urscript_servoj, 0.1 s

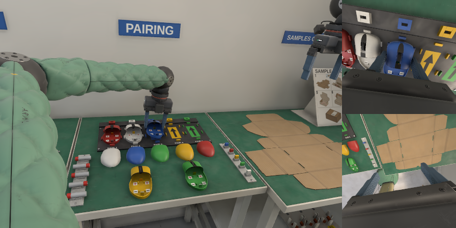R joints -16 126 25 111 124 -83 32, 644 -438 332, 0 0 -100, 0 -100 0, 110. L joints 98 21 -105 78 97 -85 50, 901 40 37, -3 12 -99, -10 -99 -11, 62. Torso joints 529. Base. Camera 123 217 494, 85 -27 -45, -27 -96 8
servoj([-0.2738, 2.2010, 0.4372, 1.9348, 2.1653, -1.4416, 0.5522]) # right
rq_move(0) # right
servoj([1.7061, 0.3637, -1.8381, 1.3588, 1.6919, -1.4881, 0.8675]) # left
rq_move(111) # left
set_torso([0.529])
set_base([0.000, 0.000, 0.0000])

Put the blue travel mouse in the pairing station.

servoj([-0.2733, 2.1995, 0.4364, 1.9346, 2.1648, -1.4419, 0.5514]) # right
servoj([1.7032, 0.3638, -1.8383, 1.3586, 1.6892, -1.4854, 0.8676]) # left
rq_move(124) # left
set_base([0.000, 0.000, 0.0003])
